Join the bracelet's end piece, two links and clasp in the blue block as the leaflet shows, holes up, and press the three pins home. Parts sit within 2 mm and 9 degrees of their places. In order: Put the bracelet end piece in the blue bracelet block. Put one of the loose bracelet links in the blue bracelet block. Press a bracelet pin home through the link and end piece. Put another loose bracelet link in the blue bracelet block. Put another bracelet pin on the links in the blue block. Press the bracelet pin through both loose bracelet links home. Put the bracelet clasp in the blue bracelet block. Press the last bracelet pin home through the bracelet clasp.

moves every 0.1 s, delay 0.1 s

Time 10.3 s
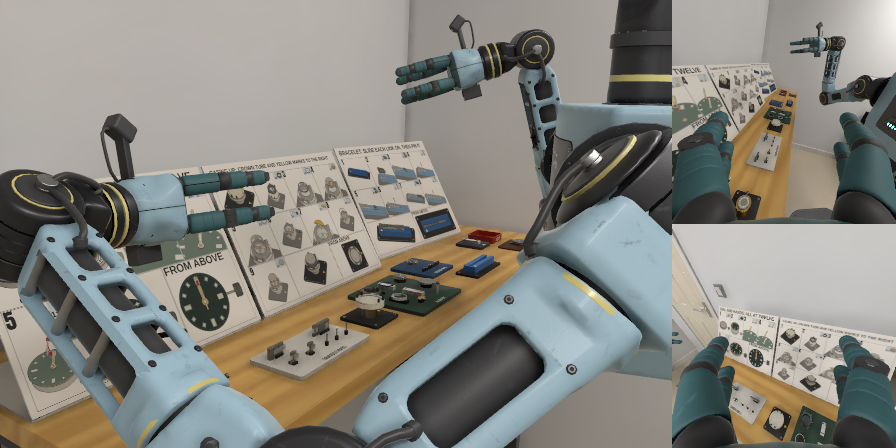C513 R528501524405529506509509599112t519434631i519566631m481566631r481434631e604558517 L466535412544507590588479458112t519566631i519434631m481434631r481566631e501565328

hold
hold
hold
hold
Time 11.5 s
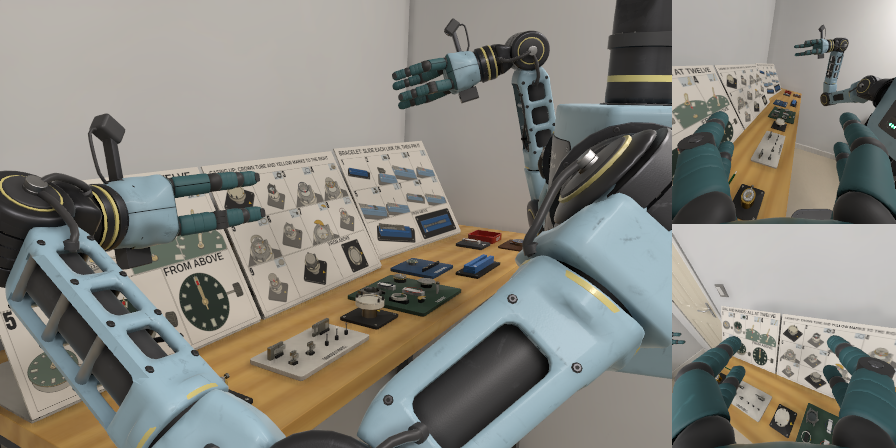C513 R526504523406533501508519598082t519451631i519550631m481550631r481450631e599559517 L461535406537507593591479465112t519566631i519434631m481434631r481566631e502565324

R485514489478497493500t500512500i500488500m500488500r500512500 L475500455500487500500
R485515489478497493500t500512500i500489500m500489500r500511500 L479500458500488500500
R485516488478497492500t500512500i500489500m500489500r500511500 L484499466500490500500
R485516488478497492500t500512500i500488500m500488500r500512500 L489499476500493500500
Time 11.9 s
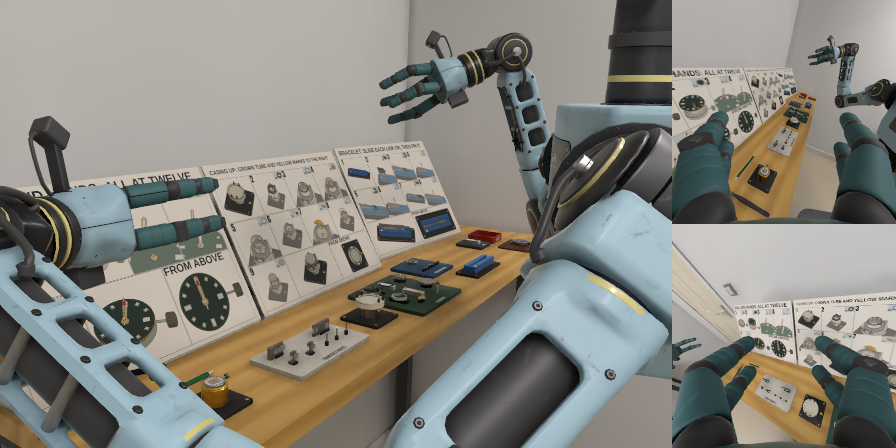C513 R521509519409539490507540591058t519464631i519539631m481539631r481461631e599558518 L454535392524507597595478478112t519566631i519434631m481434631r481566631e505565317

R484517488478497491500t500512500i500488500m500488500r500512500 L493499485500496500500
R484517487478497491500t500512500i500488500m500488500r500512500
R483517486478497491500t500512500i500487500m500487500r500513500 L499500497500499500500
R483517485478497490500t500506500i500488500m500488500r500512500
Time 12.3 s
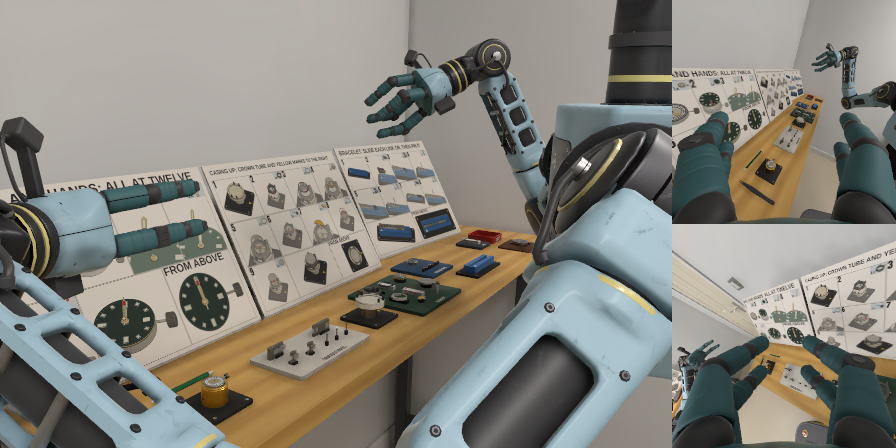C513 R515515514415545474511564576026t519481631i519523632m481523632r481477632e599556519 L451535387519507598596478483112t519566631i519434631m481434631r481566631e507564314

R484517484479496489500t500505500i500494500m500494500r500506500e495496503
R484517483480496488500t500502499i500497499m500497499r500503499e494494504
R483516481481496487500t500507498i500492497m500492497r500508497
R482517479481496486500t500501500i500498500m500498500r500502500
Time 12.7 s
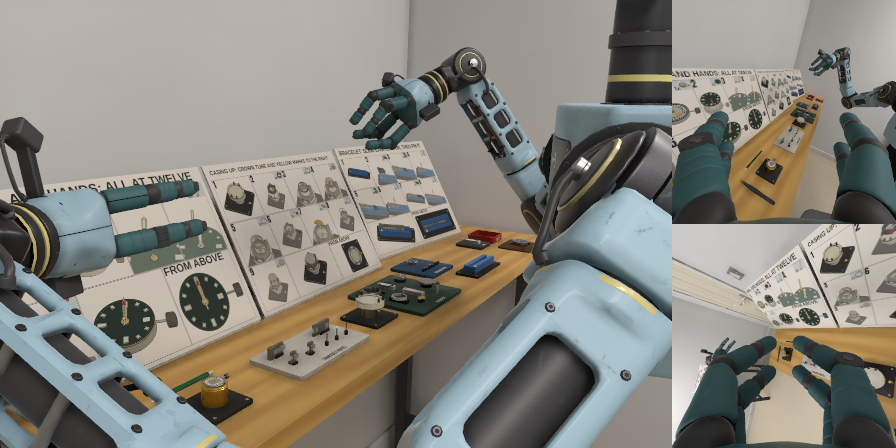C513 R510521509422549460517577561015t519485631i519517631m481517631r481483631e598555520 L451535387519507598596478483112t519566631i519434631m481434631r481566631e507564313

R482516478482496485500
R482517476483496483500
R483516474485496482500
R483517472487496481500t500499500
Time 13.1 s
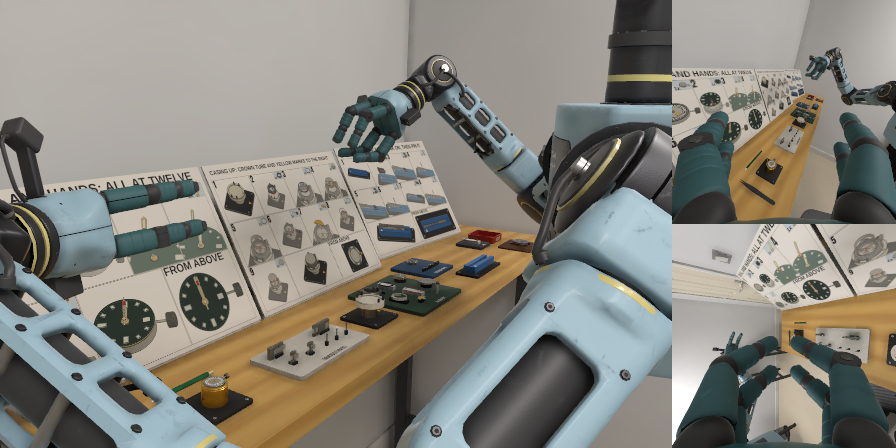C513 R503528500437554444533584543012t519486631i519515631m481515631r481485631e597547523 L451535387519507598596478483112t519566631i519434631m481434631r481566631e507564313

R484517472488496480500e492458512
R485517472490497479500e481471509
R486517473492498479500
R486517471494498478500
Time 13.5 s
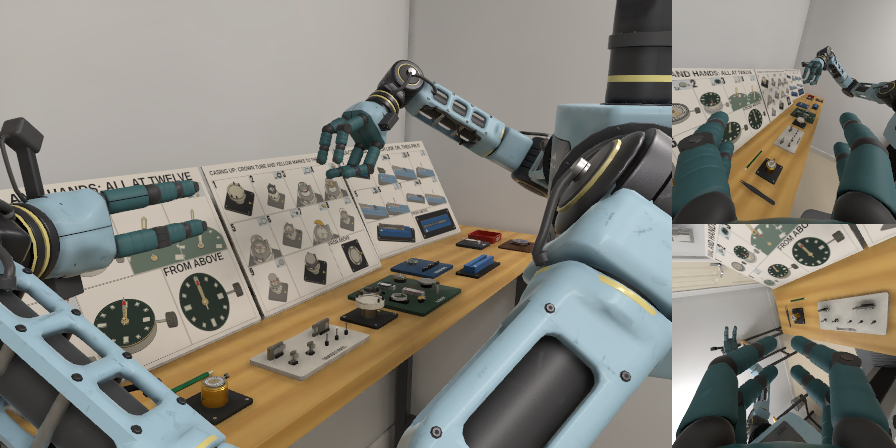C513 R498534490454560435552578535013t519485631i519515631m481515631r481485631e591537527 L451535387519507598596478483112t519566631i519434631m481434631r481566631e507564313

R486517469497497477500
R487517468499498477500
R488517468502499477500
R490518469504501477500
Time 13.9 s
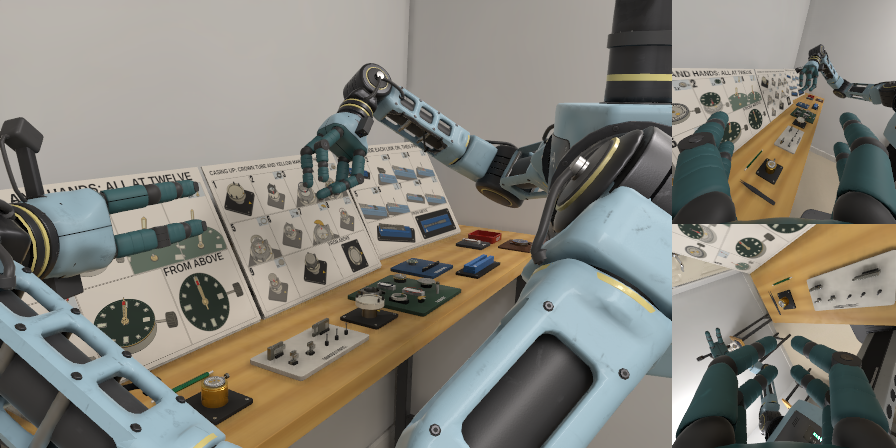C513 R493541479474569433571561535013t519485631i519515631m481515631r481485631e574541524 L451535388519507598596478483112t519566631i519434631m481434631r481566631e507564313

R491518471506502477500
R492518473508503478500
R493518475510504479500
R494518477512505480500
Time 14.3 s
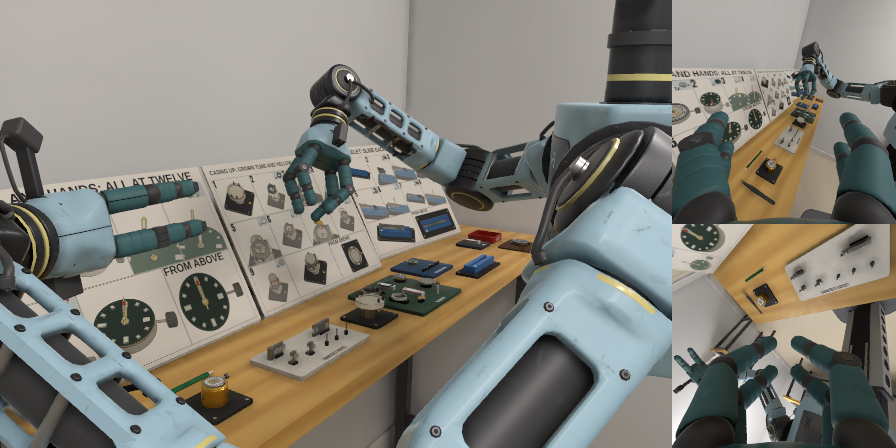C513 R491548470492579440585536537013t519485631i519515631m481515631r481485631e559542520 L451535387519507598596478483112t519566631i519434631m481434631r481566631e507564313

R495518479514506481500e468489487
R495517481516507483500e472482489
R495517483517507485500e476476491
R496516486517508487500e478473491
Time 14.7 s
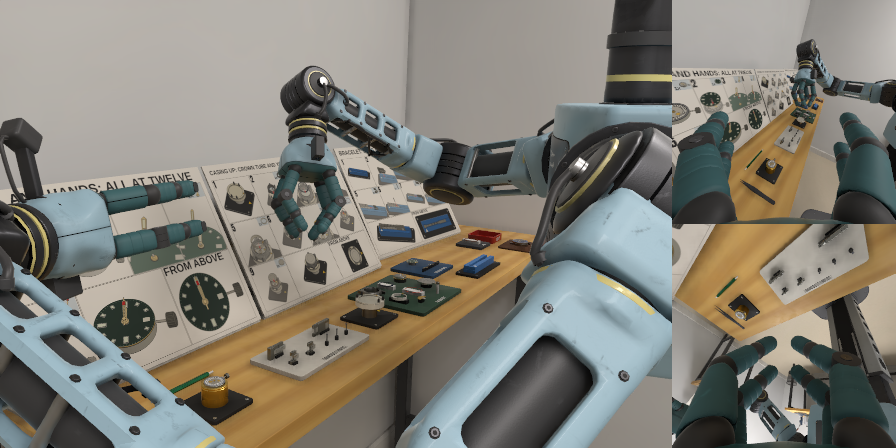C513 R489554463507589455593510535013t519485631i519515631m481515631r481485631e549537515 L451535387519507598596478483112t519566631i519434631m481434631r481566631e507564313

R496516489518509488500e479477489
R497515491519510489500e480476488
R497515493520511491500e480475487
R497514494520512493500e481477486
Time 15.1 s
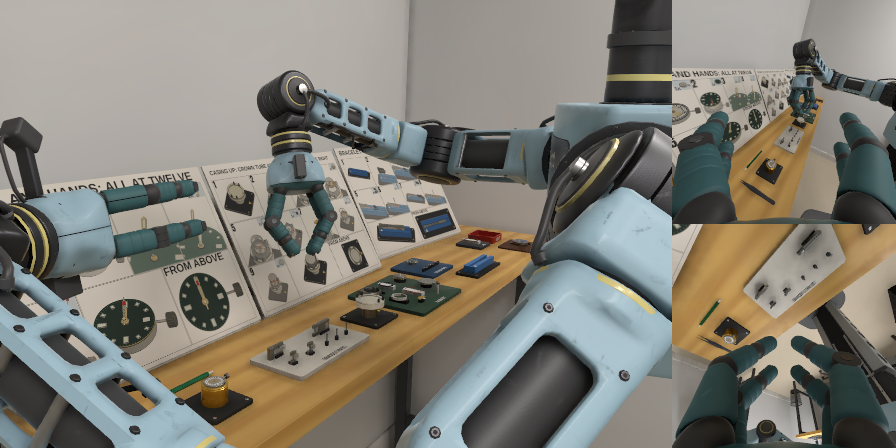C513 R487560460516596475597490524013t519485631i519515631m481515631r481485631e543528511 L451535387519507598596478483112t519566631i519434631m481434631r481566631e507564313

R496513496520512494500e482478485 Le499499500
R496513498520512496500e482479483
R496514499520512497500e483478482
R496513500521513499500e485480482
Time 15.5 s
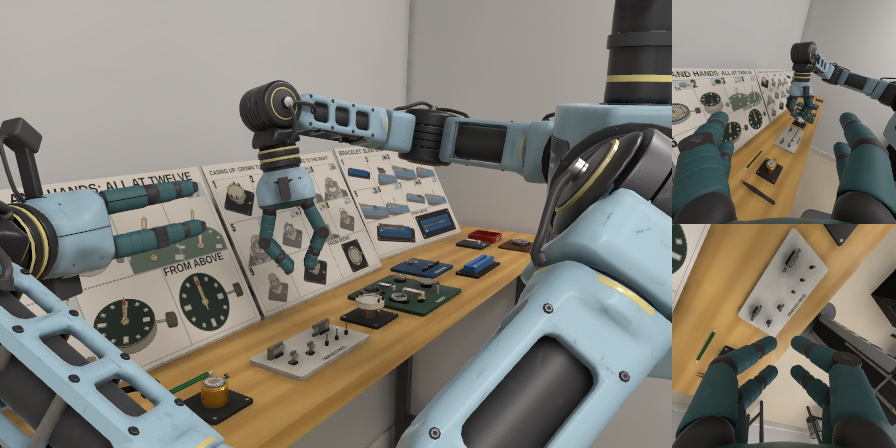C513 R486565459519598496598481506013t519485631i519515631m481515631r481485631e537520506 L451535387519507598596478483112t519566631i519434631m481434631r481566631e507564313

R496513501521513499500e485484481
R496513502520513500500e484485479
R496513502520513500500e485486478
R496513502520513501500e485483475
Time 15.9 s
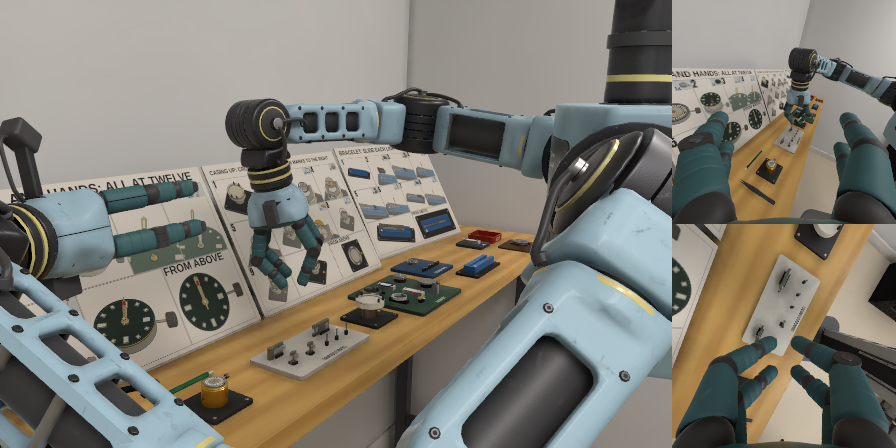C513 R484570460521596517597481486013t519485631i519515631m481515631r481485631e532515499 L451535387519507598596478483112t519566631i519434631m481434631r481566631e507564313

R496513503520514501500e484488473
R495513503519514501500e485489472 L502499500
R495513504519515501500e484492469
R495513504519515501500
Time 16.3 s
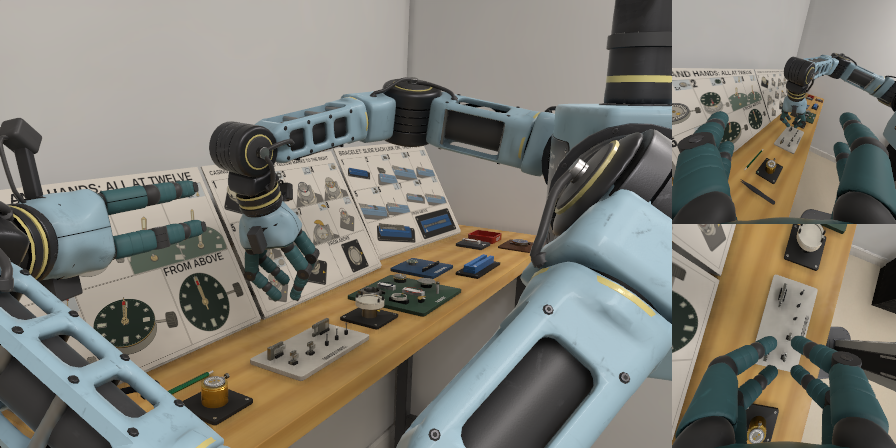C513 R482575461525590535593488466013t519485631i519515631m481515631r481485631e527511490 L451535387519507598596478483112t519566631i519434631m481434631r481566631e507564313

R496512504518514501500
R497511503515512501500
R498508503511509501500
R499506503508506501500
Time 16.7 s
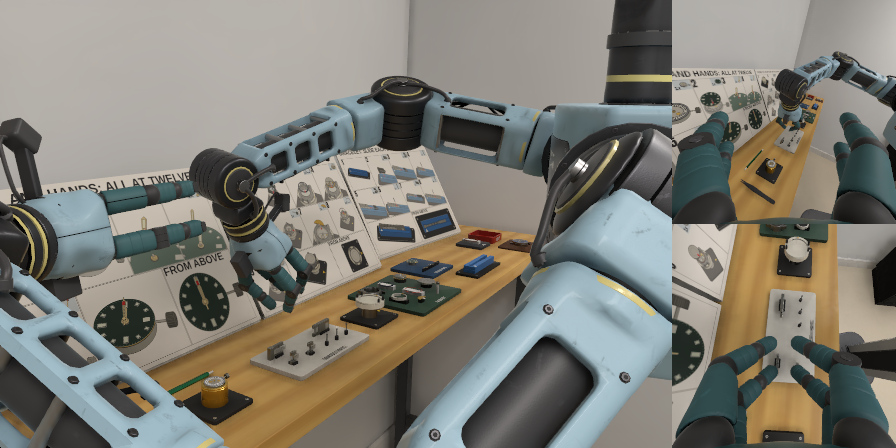C513 R480578463530583547587496451013t519485631i519515631m481515631r481485631e524512482 L451535387519507598596478483112t519566631i519434631m481434631r481566631e507564313

R500503502505504501500
hold
hold
hold
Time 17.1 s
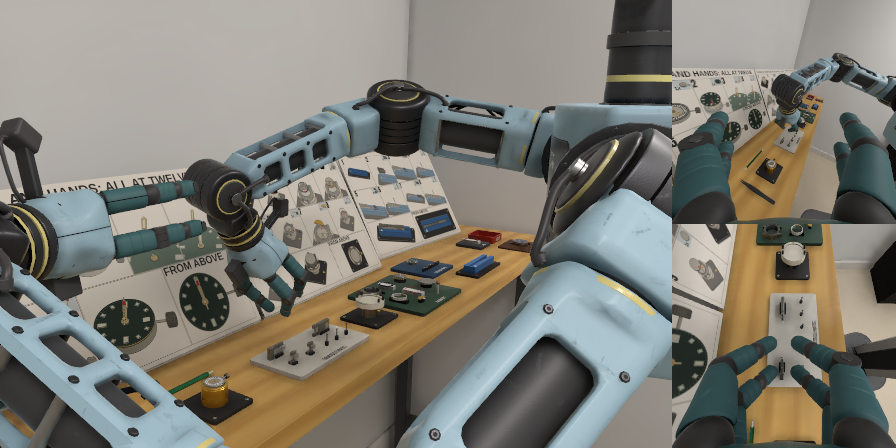C513 R480580463531581550585500447013t519485631i519515631m481515631r481485631e522513479 L451535387519507598596478483112t519566631i519434631m481434631r481566631e507564313

hold
hold
R502500501 L502499501
R503499501 L503498501
hold
R502499501
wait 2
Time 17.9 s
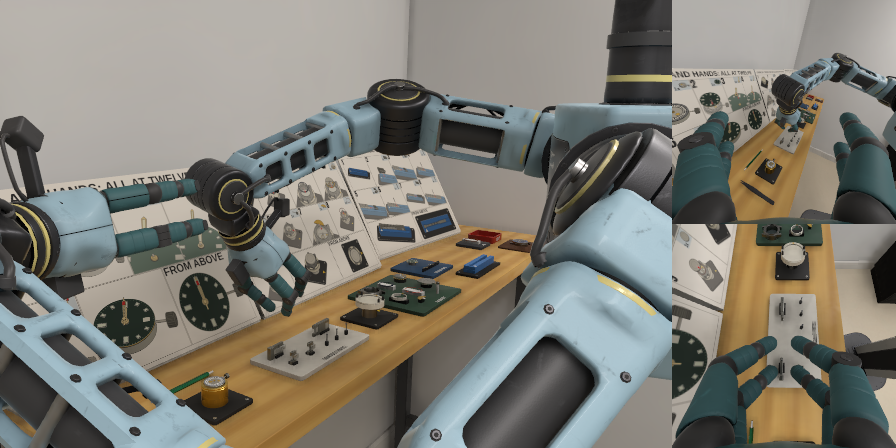C513 R480579463531581550585500447013t519485631i519515631m481515631r481485631e522513480 L451535387519507598596478483112t519566631i519434631m481434631r481566631e507564313

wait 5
R502501501
R501505501
R501511502
R500519502500501500500
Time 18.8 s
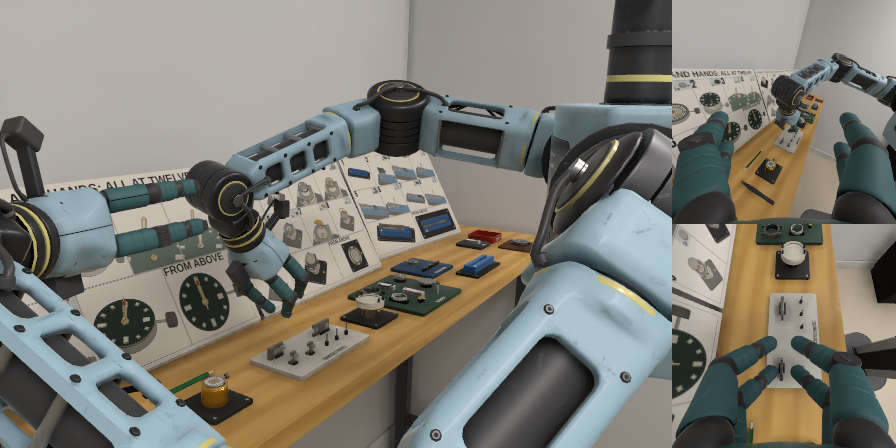C513 R480581463531581550585500447013t519485631i519515631m481515631r481485631e522514479 L452535387519507598596478483112t519566631i519434631m481434631r481566631e507564313

R500526503
R500529503
R500526502
R501520501
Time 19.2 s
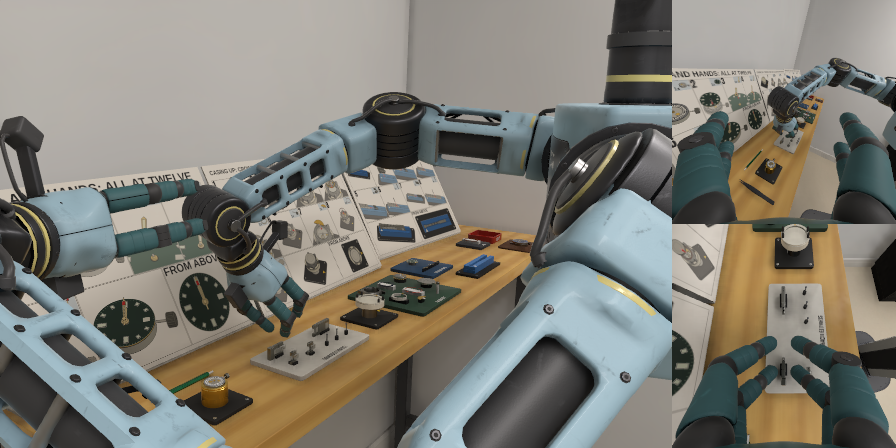C513 R480590464532580550584499446013t519485631i519515631m481515631r481485631e521519478 L451535387519507598596478483112t519566631i519434631m481434631r481566631e507564313

R501514501
R502508501 L502500501
hold
hold
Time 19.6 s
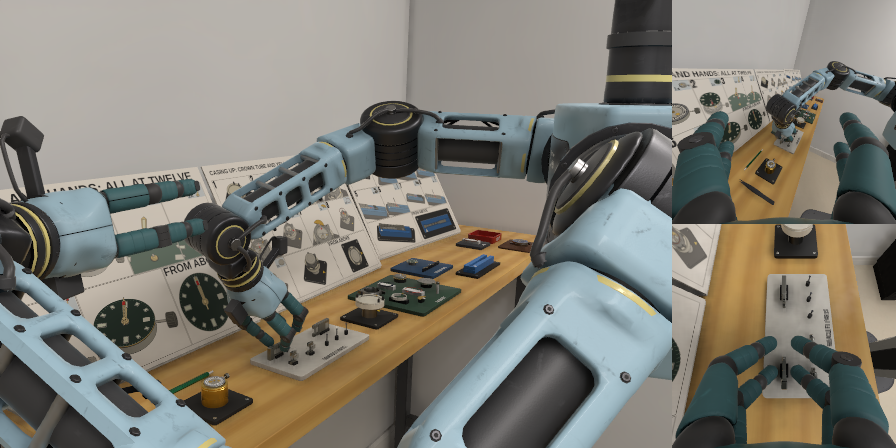C513 R480594464532581550584500446013t519485631i519515631m481515631r481485631e521521478 L452535387519507598596478483112t519566631i519434631m481434631r481566631e507564313

hold
Rt500505500i500494500m500494500r500506500
hold
Rt500505500i500494500m500494500r500506500
Rt500505500i500494500m500494500r500506500
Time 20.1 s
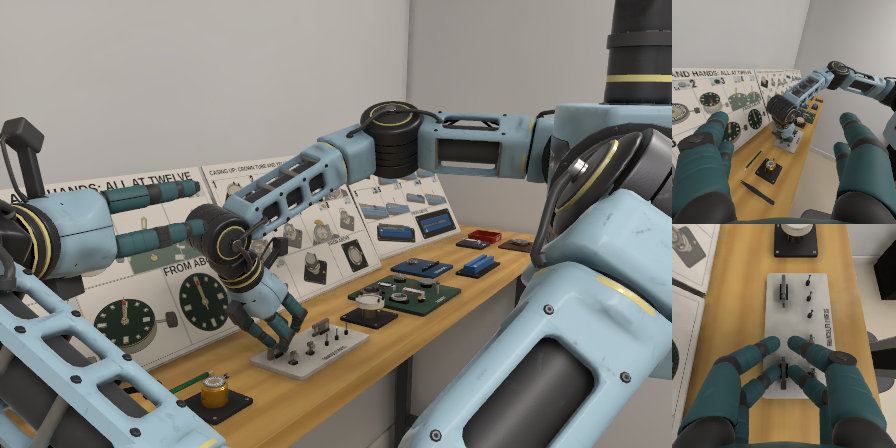C513 R480594464532581550584500446004t519490631i519510631m481510631r481490631e521521478 L452535387519507598596478483112t519566631i519434631m481434631r481566631e507564313

Rt500505500i500494500m500494500r500506500
Rt500501500i500498499m500498499r500502499
Rt500502498i500495497m500493496r500507496
Ri500496497m500494496r500506496
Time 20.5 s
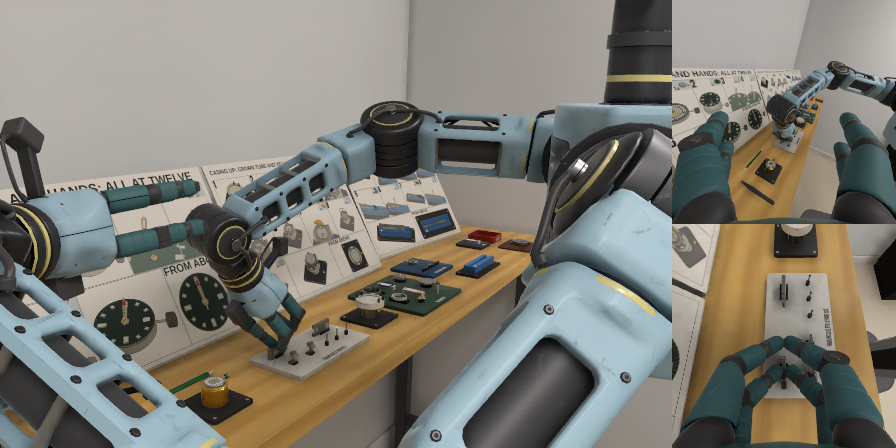C513 R480594464532581550584500446000t519493631i519507631m481509632r481491632e521521478 L452535387519507598596478483112t519566631i519434631m481434631r481566631e507564313

Rt500505497i500491495m500489494r500511494
Rt500502500i500497499m500495498r500506498
R501499501t500501500i500497499m500495498
R501496501
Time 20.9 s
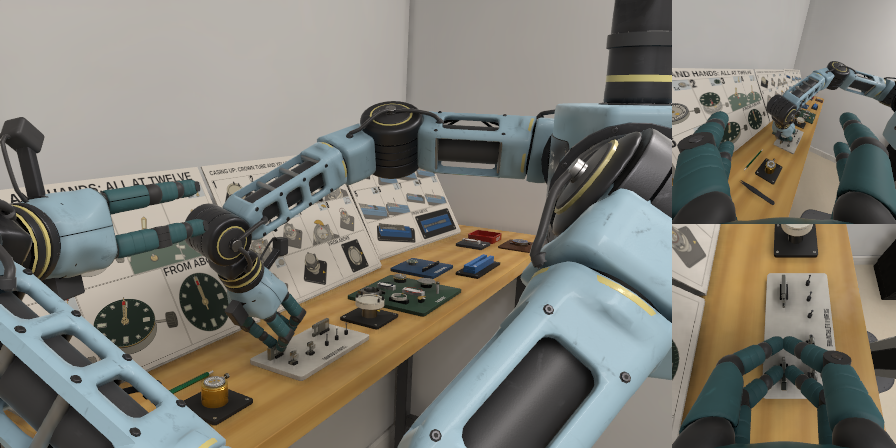C513 R480594464532581550584500446000t519493631i519506630m481508631r481491631e521521478 L452535387519507598596478483112t519566631i519434631m481434631r481566631e507564313

R501492501
R502487501t500502499
R503481502
R506472506500501500500
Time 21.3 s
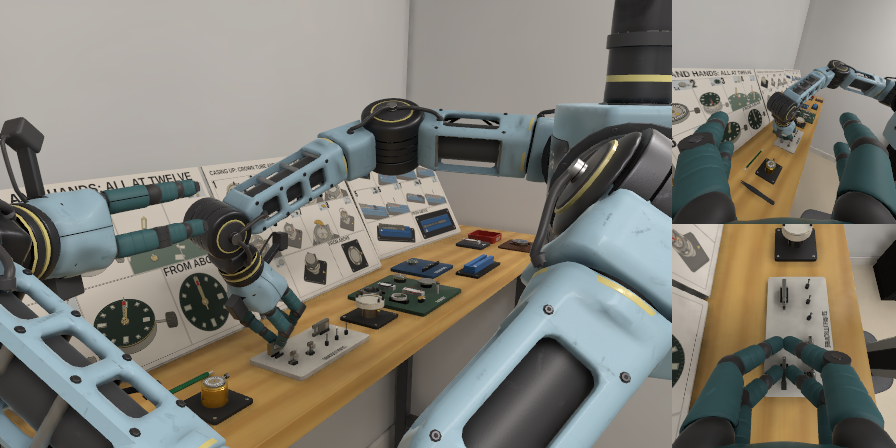C513 R480591464532581550584500446000t519493630i519506630m481508631r481492631e521519479 L451535387519507598596478483112t519566631i519434631m481434631r481566631e507564313

R512465512
R522462525
R532466537
R540474547
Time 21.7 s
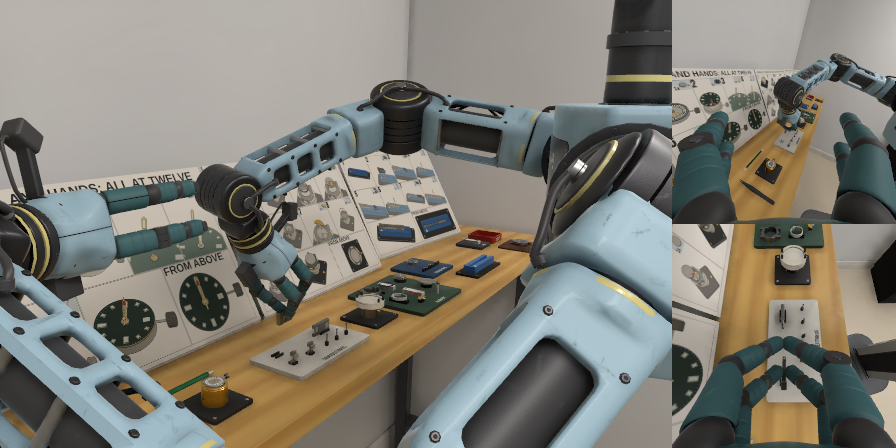C513 R485579471532581549584500446000t519493630i519506630m481508631r481492631e526511489 L451535387519507598596478483112t519566631i519434631m481434631r481566631e507564313

R544484552
R546492554500501499500
R547497554
R547499554e550494541
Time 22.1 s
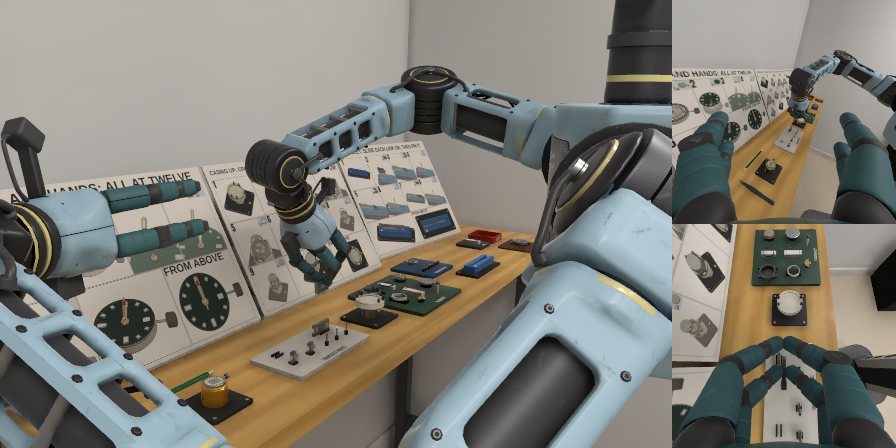C513 R500575490531581549584500446000t519493630i519506630m481508631r481492631e541506507 L452535387519507598596478483112t519566631i519434631m481434631r481566631e507564313

R547500554
R547500553500501499500
R547500554
R547500554
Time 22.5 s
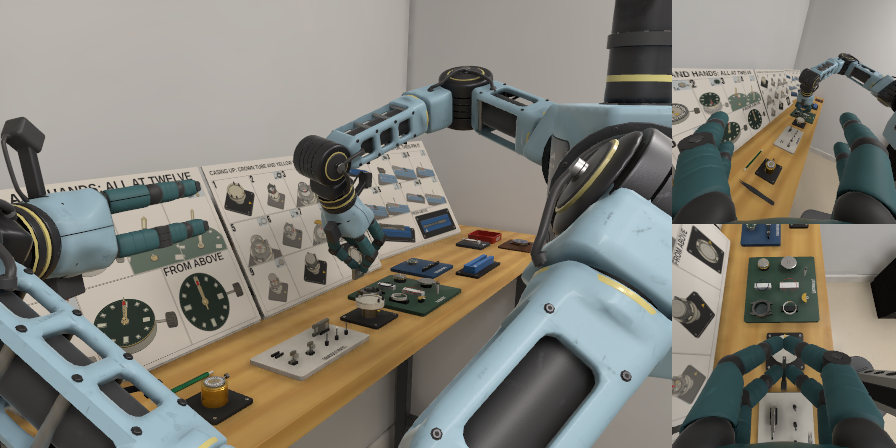C513 R515575508532581549584500445000t519493630i519506630m481508631r481492631e560506520 L452535387519507598596478483112t519566631i519434631m481434631r481566631e507564313

R547500554501501499500
R547500553 L501499500
R547500553501501500500
R547500553
